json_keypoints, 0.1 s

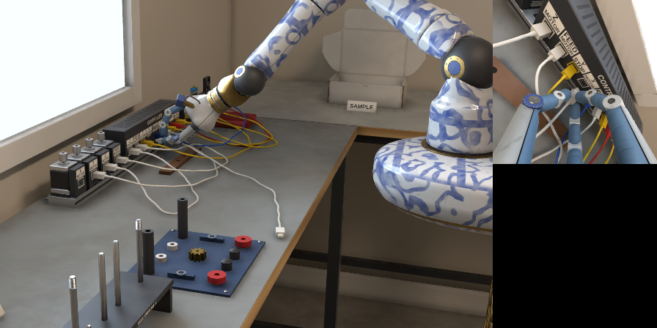R 731 -71 58, 80 -1 -60, 26 -89 37, 12, tips 0 -15 146, 8 5 143, -15 8 147. Base. Camera 111 1491 527, 25 -92 -31, -96 -27 2
{"arm": {"points": [634.7, -70.2, 130.2, 726.5, -57.1, 52.3, 734.8, -85.4, 63.9], "thumb": [0.0, -15.2, 146.0], "index": [8.3, 4.6, 143.0], "middle": [-14.7, 8.1, 146.5]}, "base": [0.0, 0.0, 0.000]}

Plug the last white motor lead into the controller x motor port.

{"arm": {"points": [644.5, -69.7, 133.2, 735.6, -63.0, 54.7, 741.3, -80.6, 62.4], "thumb": [0.0, -9.5, 143.6], "index": [8.8, 4.7, 143.3], "middle": [-10.2, 0.9, 143.7]}}
